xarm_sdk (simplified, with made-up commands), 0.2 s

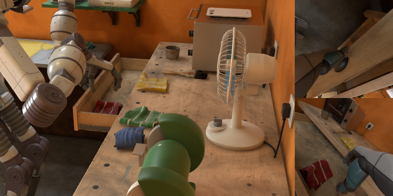R 450 82 864, 4 2 -100, 92 40 5, 78, tips 22 8 153, 30 106 155, 6 106 155. L 322 389 775, 95 -30 14, -9 16 98, 0, tips 83 -118 98, 33 -101 130, 7 -105 137. Base. Camera 956 -1598 1614, -16 89 -42, 98 18 1
right.set_servo_cartesian([450.0, 82.2, 864.2, 177.3, -0.2, 113.5])
right.set_gripper_position(558)
right.move_thumb(21.7, 7.8, 153.3)
right.move_index(29.9, 106.2, 154.5)
right.move_middle(5.9, 106.4, 154.7)
left.set_servo_cartesian([321.6, 389.0, 775.2, 82.1, 7.0, 71.6])
left.set_gripper_position(0)
left.move_thumb(83.4, -117.7, 98.2)
left.move_index(33.1, -100.8, 129.7)
left.move_middle(6.9, -105.3, 137.4)
base.move(0.0, 0.0, 0.0)

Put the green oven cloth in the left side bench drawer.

right.set_servo_cartesian([453.9, 62.6, 891.2, 177.3, -0.2, 120.0])
right.set_gripper_position(507)
right.move_thumb(21.7, 11.8, 153.3)
right.move_index(29.9, 102.3, 154.5)
right.move_middle(5.9, 102.4, 154.7)
left.set_servo_cartesian([321.0, 388.7, 777.1, 82.5, 6.8, 71.4])
left.move_thumb(83.7, -117.7, 98.1)
left.move_index(33.2, -93.5, 127.9)
left.move_middle(6.5, -104.4, 136.3)
base.move(0.0, 0.1, 0.0)
